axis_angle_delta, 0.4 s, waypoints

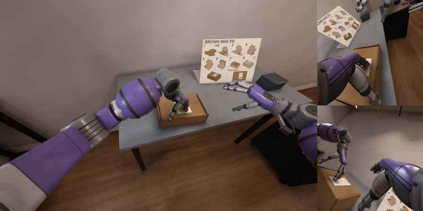R 494 -323 1011, 52 54 -67, 46 48 74, 96, tips 15 -12 123, 21 106 124, 4 106 125, -12 107 122. L 472 -96 926, -18 9 -98, -64 74 19, 96, tips 15 12 123, 21 -106 124, 4 -108 125, -13 -107 122. Base. Head 0 49. Camera 137 0 1371, 66 0 -75, 0 -100 0

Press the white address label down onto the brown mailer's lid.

right position: 0.1 -0.1 0.1; thumb: 0.0 0.0 0.1; index: 0.0 0.0 0.0; middle: 0.0 0.0 0.0; ring: 0.0 0.0 0.0
left position: 0.1 3.0 4.9; rotation: 0.39 0.88 0.29 1.1; thumb: 0.0 0.0 0.0; index: 0.0 0.0 0.0; middle: 0.0 0.0 0.0
base: 0.0 0.0 0.0
